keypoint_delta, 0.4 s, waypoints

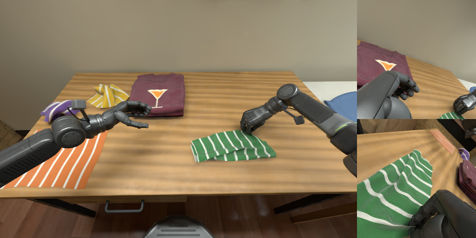R 326 559 399, 0 100 1, -99 0 -17, 0, tips 14 36 124, 21 48 125, 4 47 124, -13 47 122, -28 49 110. L -114 384 338, 93 37 0, 0 0 -100, 59, tips 15 -10 125, 21 -84 126, 4 -84 125, -13 -84 122, -28 -87 109. Base. Head 0 46. Camera 1374, 0 76 65, 100 0 0

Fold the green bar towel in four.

R497471500500500499500500499t504526490i499486494m501495498r500500500l500500500 L501500501499500495499500504t500500500i500500500m500500500r500500500l500500500 B500500500
